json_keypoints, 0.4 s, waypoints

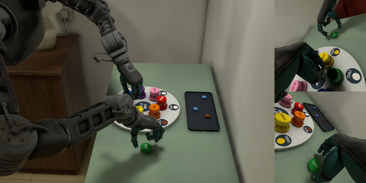R 461 -168 45, -1 -1 -100, 86 51 -1, 60, tips 15 9 124, 24 84 126, 6 84 125, -10 40 65. L 393 37 83, 1 -1 -100, -76 65 -1, 10, tips 14 -33 124, 24 -59 126, 6 -58 125, -10 -41 62. Base. Camera 493 -952 799, -6 82 -57, 100 7 -1
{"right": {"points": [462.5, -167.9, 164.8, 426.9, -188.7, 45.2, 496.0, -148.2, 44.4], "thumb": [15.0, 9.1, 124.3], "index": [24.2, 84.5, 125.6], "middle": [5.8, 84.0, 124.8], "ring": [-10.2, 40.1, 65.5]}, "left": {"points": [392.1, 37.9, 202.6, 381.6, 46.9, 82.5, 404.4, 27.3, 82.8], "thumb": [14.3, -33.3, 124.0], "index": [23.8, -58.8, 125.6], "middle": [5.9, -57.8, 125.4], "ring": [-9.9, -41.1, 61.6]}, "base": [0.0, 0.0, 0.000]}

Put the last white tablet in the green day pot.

{"right": {"points": [462.5, -167.6, 164.9, 427.1, -188.5, 45.3, 496.0, -148.0, 44.6], "thumb": [14.8, 8.8, 124.4], "index": [24.1, 85.2, 125.5], "middle": [5.7, 84.0, 124.7], "ring": [-10.2, 40.1, 65.6]}, "left": {"points": [374.7, 29.4, 186.8, 367.2, 35.2, 66.8, 382.4, 22.3, 66.8], "thumb": [14.4, -36.2, 123.2], "index": [23.1, -57.8, 124.6], "middle": [6.7, -56.9, 124.7], "ring": [-9.9, -41.2, 61.5]}, "base": [-0.1, 0.0, 0.000]}
